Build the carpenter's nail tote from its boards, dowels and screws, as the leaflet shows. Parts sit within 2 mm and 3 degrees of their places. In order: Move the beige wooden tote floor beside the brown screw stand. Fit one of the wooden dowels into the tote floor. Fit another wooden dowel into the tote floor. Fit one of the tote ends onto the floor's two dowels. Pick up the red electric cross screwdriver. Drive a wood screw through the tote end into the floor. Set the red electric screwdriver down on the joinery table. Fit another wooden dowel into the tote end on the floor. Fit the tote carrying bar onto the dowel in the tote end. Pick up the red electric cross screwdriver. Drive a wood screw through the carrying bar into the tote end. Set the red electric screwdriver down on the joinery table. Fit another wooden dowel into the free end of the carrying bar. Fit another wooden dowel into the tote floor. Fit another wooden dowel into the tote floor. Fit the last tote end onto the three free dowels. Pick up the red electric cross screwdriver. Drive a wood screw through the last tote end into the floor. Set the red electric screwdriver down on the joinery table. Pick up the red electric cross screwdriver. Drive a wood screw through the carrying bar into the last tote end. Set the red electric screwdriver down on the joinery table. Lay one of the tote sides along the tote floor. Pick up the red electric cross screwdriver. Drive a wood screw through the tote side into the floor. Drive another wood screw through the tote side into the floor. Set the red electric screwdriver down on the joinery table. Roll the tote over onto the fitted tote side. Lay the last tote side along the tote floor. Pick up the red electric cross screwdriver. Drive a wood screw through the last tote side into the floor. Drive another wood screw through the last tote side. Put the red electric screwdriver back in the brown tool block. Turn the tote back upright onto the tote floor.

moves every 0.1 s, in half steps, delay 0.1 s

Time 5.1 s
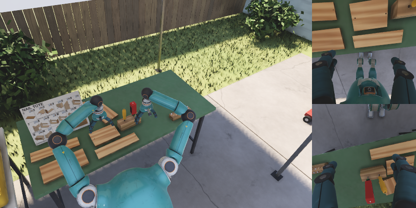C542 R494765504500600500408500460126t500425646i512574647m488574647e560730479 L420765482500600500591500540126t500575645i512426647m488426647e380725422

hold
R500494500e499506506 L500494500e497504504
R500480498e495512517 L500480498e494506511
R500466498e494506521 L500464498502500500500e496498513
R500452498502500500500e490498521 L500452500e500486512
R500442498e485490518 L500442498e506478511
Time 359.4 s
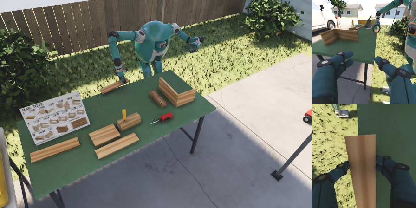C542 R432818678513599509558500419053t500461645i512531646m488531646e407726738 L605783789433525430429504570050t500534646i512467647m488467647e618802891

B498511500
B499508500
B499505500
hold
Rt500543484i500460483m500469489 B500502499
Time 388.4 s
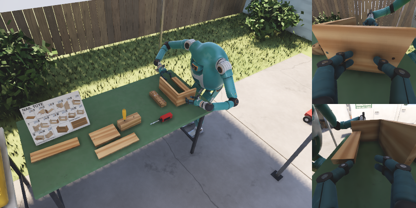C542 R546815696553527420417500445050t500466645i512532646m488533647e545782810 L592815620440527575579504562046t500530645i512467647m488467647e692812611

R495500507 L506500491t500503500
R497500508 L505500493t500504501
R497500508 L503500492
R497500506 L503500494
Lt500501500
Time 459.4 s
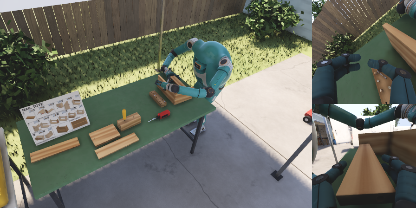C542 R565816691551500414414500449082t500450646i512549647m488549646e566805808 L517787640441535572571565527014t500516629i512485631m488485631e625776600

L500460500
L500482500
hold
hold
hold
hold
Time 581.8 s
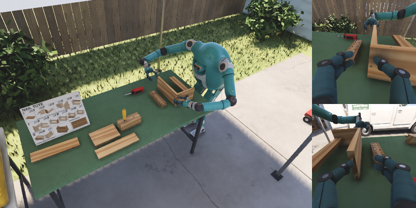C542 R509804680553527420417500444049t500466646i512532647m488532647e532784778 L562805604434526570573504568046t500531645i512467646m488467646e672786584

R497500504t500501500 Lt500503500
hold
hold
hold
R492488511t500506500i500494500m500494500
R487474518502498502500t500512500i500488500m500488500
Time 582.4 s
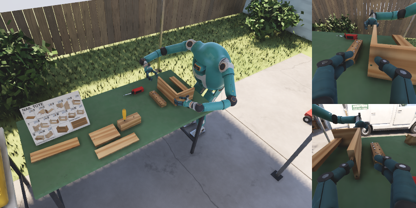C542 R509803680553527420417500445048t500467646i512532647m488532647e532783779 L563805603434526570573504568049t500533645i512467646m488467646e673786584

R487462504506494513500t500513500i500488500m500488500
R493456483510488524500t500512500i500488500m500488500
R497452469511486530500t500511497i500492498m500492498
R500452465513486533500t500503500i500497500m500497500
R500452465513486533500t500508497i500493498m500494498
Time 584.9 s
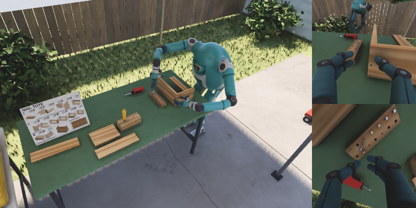C542 R507806642486596478498477403014t500484645i512515647m488515646e526755728 L562805603434526570573504568049t500533645i512467646m488467646e672786584

R501544480506490521500
R500522488504494513500
hold
hold
hold
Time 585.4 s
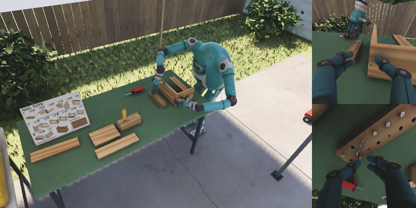C542 R507814638475595481507482402014t500484645i512515647m488515646e527757724 L563805603434526570573504568049t500533645i512467646m488467646e672786584

R499510506
R496518510500498498500
R497522508
R499518504
R502518502
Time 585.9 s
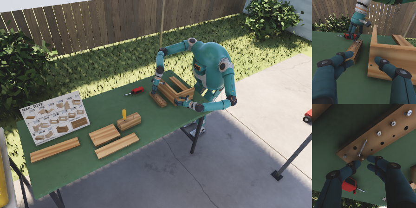C542 R507817640476595481507482402014t500484645i512515647m488515646e527759726 L563805603434526570573504568049t500533645i512467646m488467646e672786584

R500516500
hold
R500512498
Rt500498501
hold
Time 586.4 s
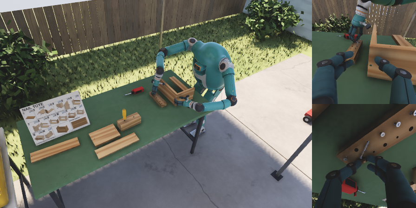C542 R507819640476595481507482402013t500485644i512515647m488515646e527760726 L563805603434526570573504568049t500533645i512467646m488467646e672786584

Rt500501501i500496500m500496500
Rt500503501i500495500m500495500
Ri500495500
Rt500503501i500495500m500495500
Rt500503501i500495500m500495500
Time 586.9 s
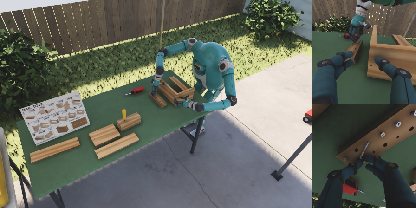C542 R507819640476595481507483402005t500488645i512510647m488510647e527760726 L563805603434526570573504568049t500533645i512467646m488467646e672786584

Ri500494500m500495500
Rt500504500i500499499m500495500 L498500498
Rt500501499i500498499m500499499
R500512500t500504498i500496498m500498498
hold
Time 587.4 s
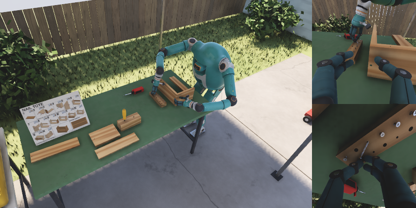C542 R507819640476595481508482402000t500490645i512508647m488505646e527760726 L563805603434526570573504568049t500533645i512467646m488467646e672786584

Ri500495499
Rm500499500
hold
hold
R500504500
R500496500
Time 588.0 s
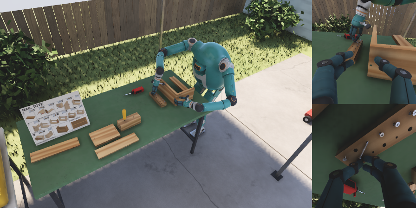C542 R507819640476595480508482402000t500490645i512508647m488503645e527760726 L563805603434526570573504568049t500533645i512467646m488467646e672786584

R500490500
R500484500t500503499m500501500
R500482500t500502499i500496498
R500482500
R500480500
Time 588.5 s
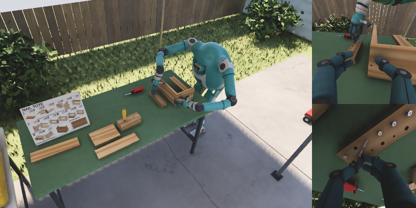C542 R507815640476595481508482402000t500490645i512508647m488504645e527758726 L563805603434526570573504568049t500533645i512467646m488467646e672786584

R500478500
R500474500
R500474500
R500484500
hold
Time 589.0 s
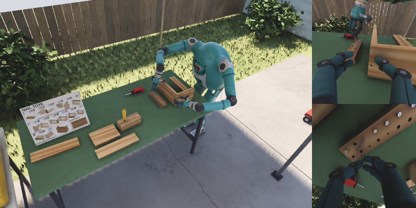C542 R507809640476595481508482402000t500490645i512508647m488504645e527755726 L563805603434526570573504568049t500533645i512467646m488467646e672786584

hold
hold
R500500500
R493496503495504495500 L500506498
R482490511489508484500 L501516494
R473488518484512477500 L499532494
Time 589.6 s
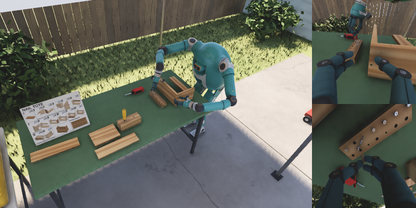C542 R505808641480596478504478402000t500490645i512508647m488504645e526755728 L563806602434526570573504568049t500533645i512467646m488467646e672787584

R470486519480512474500 L495546495500502500500
R470488519478512472500 L492556497
R470488519478514472500 L492558499500502500500
R474490520478514472500e492508537 L492556499
R478492523478512474500 L492552499500502500500
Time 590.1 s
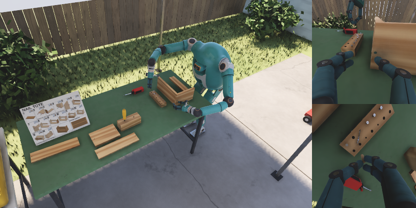C542 R498804646501592461484461409000t500490645i512508647m488504645e523758738 L561820602435526571574504567049t500533645i512467646m488467646e667794588

R481494525480512474500 L491540503
R485498526480514472500 L493520507
R489502529478514472500 L495508505500500500500
R492506533478512472500 L498504502
R496508536480512472500
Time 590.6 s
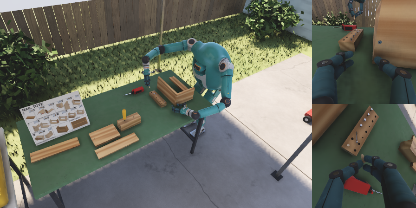C542 R495803653518580443463452421000t500490645i512508647m488504645e523765750 L559826602435526572575504566049t500533645i512467646m488467646e664797590

R500512536480514474500
R504514535480514474500
R508516536478512472500
R508518536480512472500
R510520538482512475500
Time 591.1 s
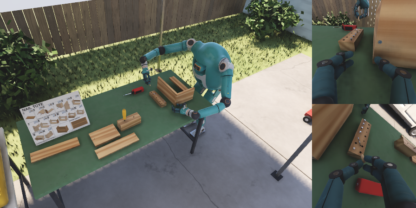C542 R496807662528562427441451436000t500490645i512508647m488504645e526775764 L559826602435526572575504566049t500533645i512467646m488467646e664797590

R517522543482512477500
R525532553480512474500
R531538558478512474500e539546572
R535540559478512474500
R539540557480512472500
